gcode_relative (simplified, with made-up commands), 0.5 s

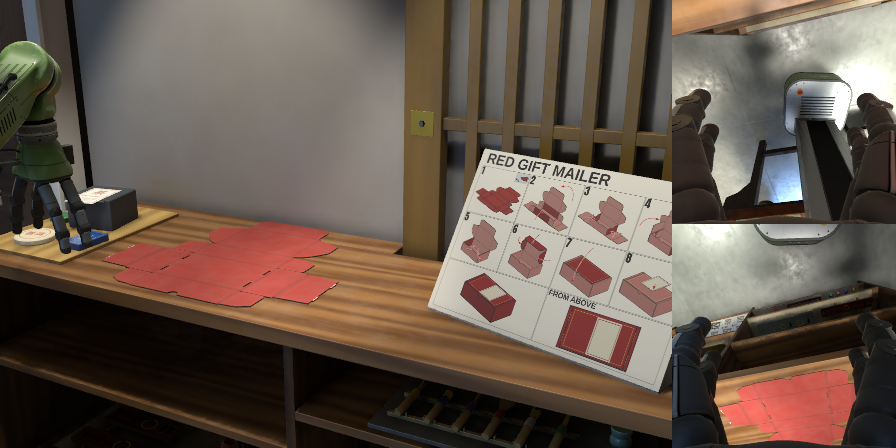R 380 -72 183, 0 0 -100, 0 100 0, 126, tips 18 -74 147, 18 74 147, -18 74 147, -18 -74 147. L 391 238 182, 0 0 -100, 0 -100 0, 126, tips 18 74 147, 18 -74 147, -18 -74 147, -18 74 147. Base. Camera -208 -1200 572, 71 63 -31, 66 -75 -2

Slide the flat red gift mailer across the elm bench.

T1 G91 G1 X1.5 Y-0.7 Z-0.7
T2 G91 G1 X1.6 Y-0.6 Z-0.4
M100 (base) 80.0 -113.3 8.0
